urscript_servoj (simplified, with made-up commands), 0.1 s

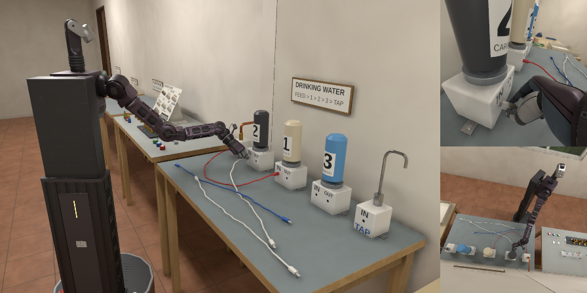R joints 13 36 71 58 -36 -61 95, 165 -755 56, 25 -46 -85, -88 -48 1, 3, tips 11 29 104, 13 51 106, 5 38 52, -8 36 47, -18 35 43. Torso joints 772. Base. Camera -1390 -687 636, 95 4 -32, 4 -100 -1
servoj([0.2270, 0.6209, 1.2335, 1.0049, -0.6282, -1.0636, 1.6633])
rq_move(246)
set_thumb([0.011, 0.029, 0.104])
set_index([0.013, 0.051, 0.106])
set_middle([0.005, 0.038, 0.052])
set_ring([-0.008, 0.036, 0.047])
set_little([-0.018, 0.035, 0.043])
set_torso([0.772])
set_base([0.000, 0.000, 0.0000])

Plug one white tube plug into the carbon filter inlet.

servoj([0.2323, 0.6270, 1.2289, 0.9907, -0.6300, -1.0518, 1.6717])
rq_move(255)
set_thumb([0.018, 0.055, 0.091])
set_index([0.019, 0.022, 0.091])
set_ring([-0.008, 0.035, 0.047])
set_little([-0.018, 0.034, 0.043])
set_base([0.000, 0.000, 0.0004])
